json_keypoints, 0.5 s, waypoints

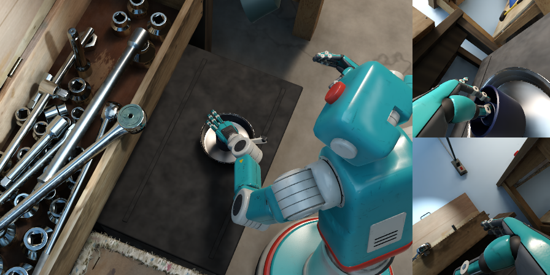R 366 -61 677, -3 99 13, 99 1 17, 63, tips 10 -8 81, 14 69 82, 3 70 83, -8 70 80, -19 69 68. L 431 143 362, 26 3 -97, -96 -13 -26, 31, tips 9 -27 82, 14 -36 83, 3 -102 67, -12 -96 65, -26 -81 56. Camera -225 482 1996, 37 -16 -91, -37 -93 1
{"right": {"points": [369.1, -179.7, 661.5, 324.6, -60.9, 669.8, 406.8, -60.5, 683.9], "thumb": [9.8, -7.6, 81.3], "index": [13.9, 69.4, 82.1], "middle": [2.6, 69.8, 82.7], "ring": [-8.3, 70.1, 80.3], "little": [-18.6, 68.6, 67.6]}, "left": {"points": [400.2, 139.6, 478.0, 406.4, 139.8, 355.4, 455.6, 146.3, 368.6], "thumb": [9.0, -27.4, 82.2], "index": [14.4, -35.8, 83.0], "middle": [3.2, -101.6, 67.3], "ring": [-12.0, -95.7, 64.6], "little": [-25.6, -81.5, 56.2]}}

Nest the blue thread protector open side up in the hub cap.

{"right": {"points": [368.9, -179.4, 661.7, 324.5, -60.6, 669.9, 406.6, -60.2, 684.1]}, "left": {"points": [400.2, 139.6, 458.0, 413.9, 140.8, 337.4, 448.1, 145.3, 346.6], "thumb": [10.8, -32.1, 80.8], "index": [13.8, -32.2, 81.9], "middle": [3.2, -101.0, 67.8], "ring": [-11.9, -95.3, 65.0], "little": [-25.7, -81.6, 56.2]}}
